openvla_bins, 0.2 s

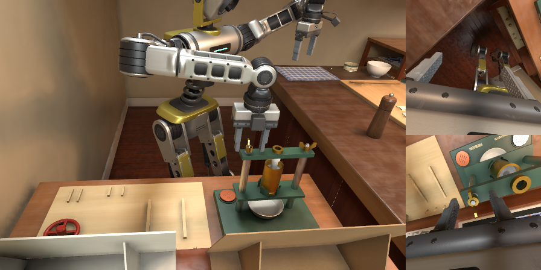R 127 31 754, -5 84 54, 100 2 6, 57. L 390 -315 1078, -5 84 53, -69 36 -63, 110. Base. Camera 703, 5 -84 -54

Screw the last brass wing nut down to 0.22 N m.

136 120 128 128 125 126 132 128 128 128 128 128 128 255 128 128 128
